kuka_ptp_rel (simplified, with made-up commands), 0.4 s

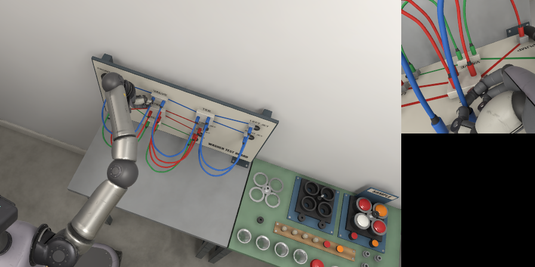R joints 120 32 65 61 -96 -92 -74, 611 -306 329, 23 -89 -39, 12 43 -90, 0, tips 15 30 90, 16 46 92, 5 36 55, -9 35 48. Torso joints 844. Base. Camera -23 -455 1443, 45 -3 -89, 15 -98 11

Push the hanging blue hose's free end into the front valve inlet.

PTP_REL {A1 -0.40, A2 -0.47, A3 -0.02, A4 -0.98, A5 0.06, A6 0.20, A7 -0.43}
GRIP(8.7)
SET_thumb({thumb_x -0.8, thumb_y -7.8, thumb_z 2.3})
SET_index({index_x -1.6, index_y 8.4, index_z 2.3})
SET_middle({middle_x 0.0, middle_y 0.1, middle_z 5.3})
SET_ring({ring_x -0.1, ring_y -1.7, ring_z 5.0})
SET_base({forward -0.4, left 0.0, turn_left -0.02})
